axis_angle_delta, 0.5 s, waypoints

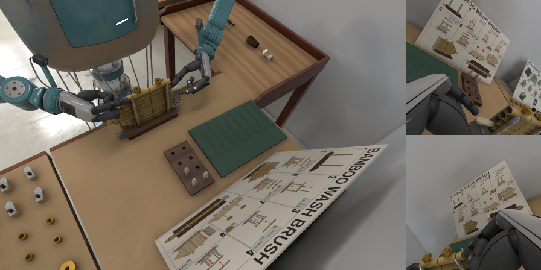R 338 -63 134, 8 97 -24, 99 -6 9, 0, tips 21 44 80, 17 50 125, 6 43 75. L 340 112 94, -1 -98 -20, -98 -2 18, 11, tips 15 -28 124, 15 -66 125, 7 -43 71. Base. Camera 745 -163 586, -39 39 -84, 60 80 9

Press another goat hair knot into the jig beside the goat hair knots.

right position: 0.0 0.0 0.0; thumb: 0.0 0.0 0.0; index: 0.1 -0.5 -0.2; middle: 0.0 0.0 0.0
left position: 5.5 1.2 0.7; rotation: 0.96 -0.17 -0.22 21.2; gripper: 1.1; thumb: 0.0 0.1 0.0; index: 0.0 0.0 0.0; middle: -0.1 0.0 0.3
base: 0.0 0.0 0.0
